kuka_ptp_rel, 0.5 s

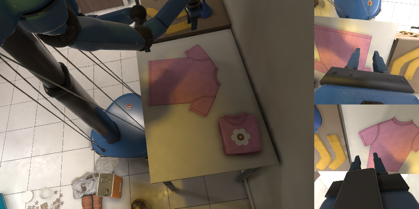R joints -23 35 67 0 -102 29, 592 3 226, 0 0 -100, -10 -99 0, 40. L joints -32 -6 112 0 -106 9, 350 47 162, 0 0 -100, 39 92 0, 40. Torso joints 832. Base. Camera 197 -758 1108, 5 44 -89, 90 -40 -14

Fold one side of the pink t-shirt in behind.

R: PTP_REL {A1 0.02, A2 0.19, A3 0.13, A4 0.02, A5 -0.35, A6 -0.02}
L: PTP_REL {A1 0.07, A2 0.18, A3 0.29, A4 0.01, A5 -0.49, A6 -0.07}
SET_torso({t1 -31.2})
